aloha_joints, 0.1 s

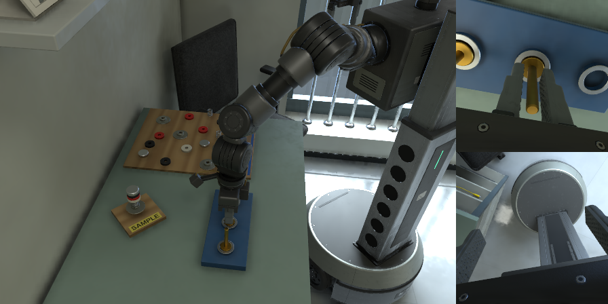R joints 140 -5 -93 112 -60 42 -142, 312 55 1075, 0 0 -100, 0 -100 0, 110. L joints 45 130 -111 89 -32 28 -71, -72 765 835, 0 0 -100, 78 -63 0, 19. Torso joints 636. Base. Camera -642 1152 1616, 64 -42 -64, -53 -85 2
[0.782, 2.275, -1.933, 1.553, -0.558, 0.494, -1.230, 0.17, 2.443, -0.084, -1.616, 1.956, -1.043, 0.737, -2.487, 1.00, 0.636, 0.000, 0.000, 0.000]

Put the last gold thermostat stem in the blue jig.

[0.768, 2.285, -1.919, 1.557, -0.562, 0.504, -1.231, 0.22, 2.442, -0.083, -1.616, 1.956, -1.043, 0.736, -2.487, 1.00, 0.636, 0.000, 0.000, 0.000]
